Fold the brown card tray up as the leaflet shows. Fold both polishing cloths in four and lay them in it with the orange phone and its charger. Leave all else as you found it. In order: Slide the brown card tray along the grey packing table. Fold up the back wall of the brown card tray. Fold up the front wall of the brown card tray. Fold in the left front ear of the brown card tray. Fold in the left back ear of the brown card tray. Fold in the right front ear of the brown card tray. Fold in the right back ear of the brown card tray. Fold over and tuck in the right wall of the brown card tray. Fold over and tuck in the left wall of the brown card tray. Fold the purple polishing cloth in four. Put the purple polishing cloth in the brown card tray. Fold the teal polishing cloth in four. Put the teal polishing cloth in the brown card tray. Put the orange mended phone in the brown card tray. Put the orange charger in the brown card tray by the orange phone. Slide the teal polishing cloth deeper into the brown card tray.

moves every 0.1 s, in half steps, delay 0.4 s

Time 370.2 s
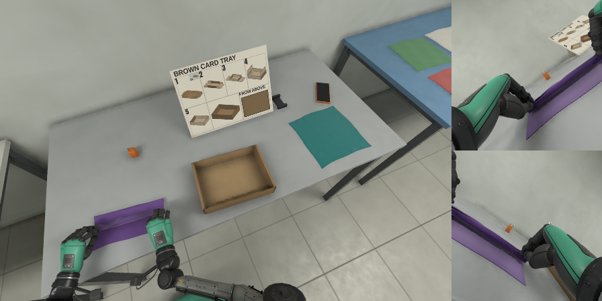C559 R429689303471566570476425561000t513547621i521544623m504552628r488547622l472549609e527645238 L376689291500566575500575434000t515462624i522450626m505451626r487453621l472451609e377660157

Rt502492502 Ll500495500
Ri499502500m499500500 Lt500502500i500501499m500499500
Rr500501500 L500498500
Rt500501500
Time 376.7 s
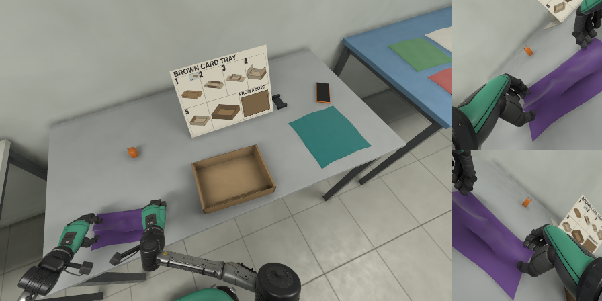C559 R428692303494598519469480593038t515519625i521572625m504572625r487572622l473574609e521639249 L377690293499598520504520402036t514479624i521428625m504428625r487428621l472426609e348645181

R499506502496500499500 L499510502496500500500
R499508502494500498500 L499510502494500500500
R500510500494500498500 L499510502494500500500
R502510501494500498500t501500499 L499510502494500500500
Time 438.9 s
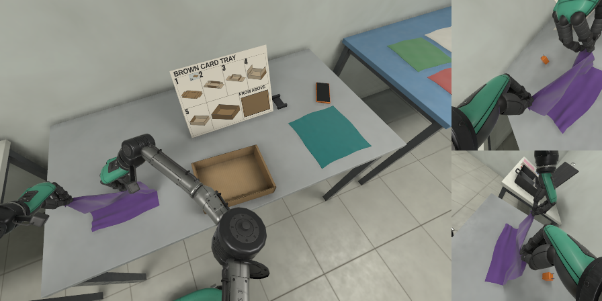C559 R411657320492600498402492482000t513538624i521545624m503548626r487547622l473549609e500611272 L366657309500600508505508400000t515454624i522449626m504452625r487453621l472451609e345632202

R496522522 L494522521
R494522521 L496522522498500499500
R494522521 L494522521
R494524521 L494522521497500501500
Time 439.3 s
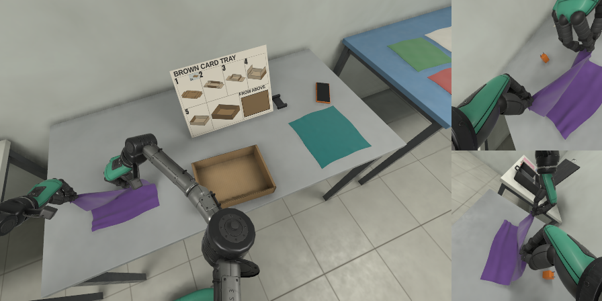C559 R410662323492600498402492482000t513538624i521545624m503548626r487547622l473549609e495612272 L365661313500600506505506400000t515454624i522449626m504452625r487453621l472451609e348631205

R494522521 L494522521
R495520519 L495522519497500501500
R498512512 L498514512
hold
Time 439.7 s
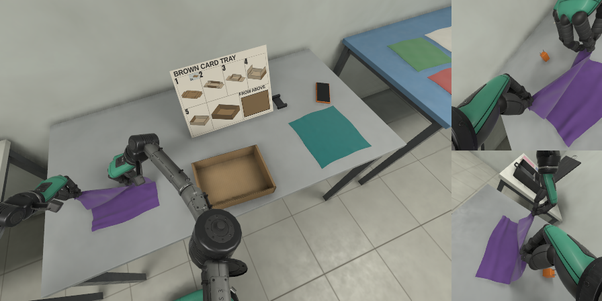C559 R409666328492600498402492482000t513538624i521545624m503548626r487547622l473549609e488612272 L364666318500600504505504400000t515454624i522449626m504452625r487453621l472451609e351631209

R500500500
hold
hold
hold
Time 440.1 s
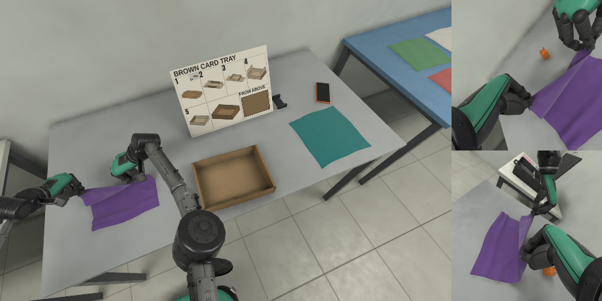C559 R408669330492600498402492482000t513538624i521545624m503548626r487547622l473549609e482611271 L364669321500600503505503400000t515454624i522449626m504452625r487453621l472451609e353630212

R501500496 L503498493503498499500
R503500493500498500500 L506496483504498500500
R504500491500496500500 L507496477504498500500
R504498491 L507496477504498500500
R504498491500496500500 L507498477504498500500
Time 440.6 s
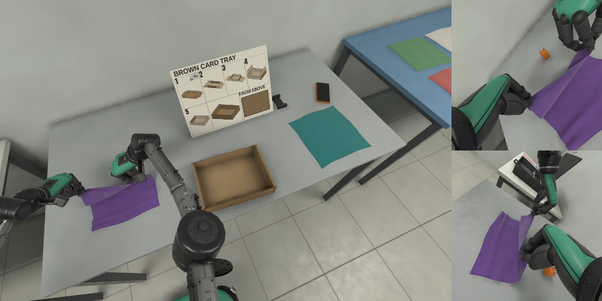C559 R408670330492600498402492482000t513538624i521545624m503548626r487547622l473549609e482611271 L364669321500600503505503400000t515454624i522449626m504452625r487453621l472451609e353630211

R504500491500496500500 L508496478506498502500
R504500491499496502500 L508498478504496501500e485508477
R504500491499496502500e514500503 L508498479504498500500
R504504489500496500500 L506502479504498500500
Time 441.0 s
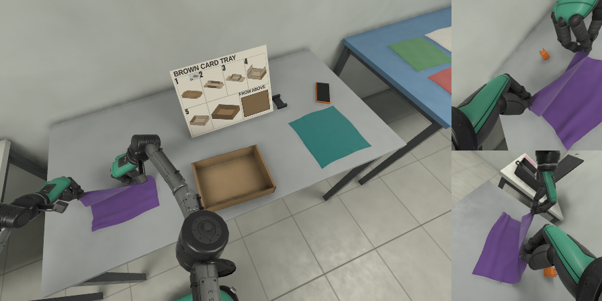C559 R409669329492600498402492480000t513538624i521545624m503548626r487547622l473549609e484612272 L365668316500600507507507400000t515454624i522449626m504452625r487453621l472451609e350633206

R504506489 L505506481506498500500
R504510484500498500500 L507510481506498500500
R505510487500496500500 L507512481506498500500
R505512487 L506512483
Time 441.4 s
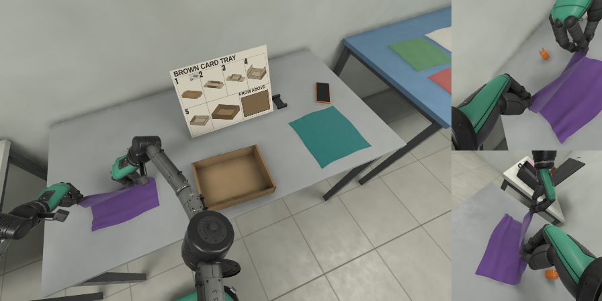C559 R409670327491600498403491477000t513538624i521545624m503548626r487547622l473549609e487612272 L367668312499599510509510401000t515454624i522449626m504452625r487453621l472451609e347635201

R503512486 L504512482506498502500
R505510487500498500500 L507512481506498500500
R505508487500496500500 L507512481506498500500
R506510485500496500500 L507510481506498500500
